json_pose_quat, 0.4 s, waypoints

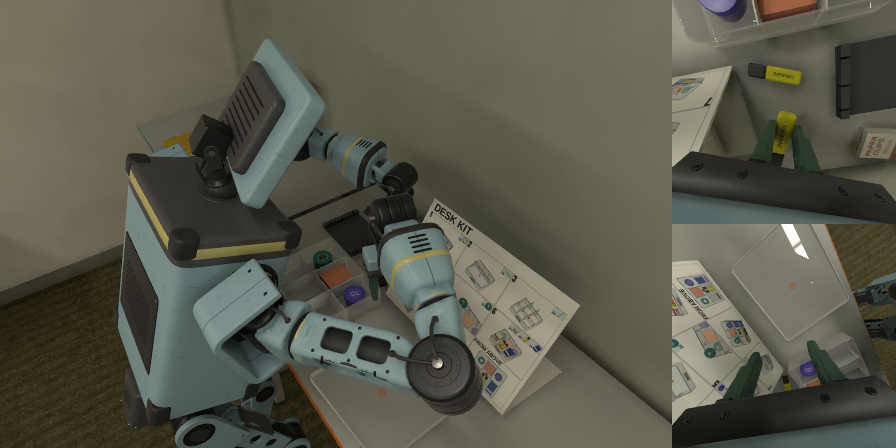R 327 -262 235, -1 0 -100, -94 35 1, 63. L 530 -29 95, 0 0 -100, 41 91 0, 23. Base. Camera -100 -811 1012, 37 67 -65, 85 -53 -6
{"right": {"position": [0.327, -0.262, 0.235], "rotation": [0.003, 0.572, -0.820, -0.002], "gripper": 0.063}, "left": {"position": [0.530, -0.029, 0.095], "rotation": [0.001, 0.209, 0.978, 0.001], "gripper": 0.023}, "base": [0.000, 0.000, 0.000]}

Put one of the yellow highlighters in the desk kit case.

{"left": {"position": [0.392, -0.005, 0.111], "rotation": [-0.029, 0.114, 0.993, 0.000], "gripper": 0.000}}
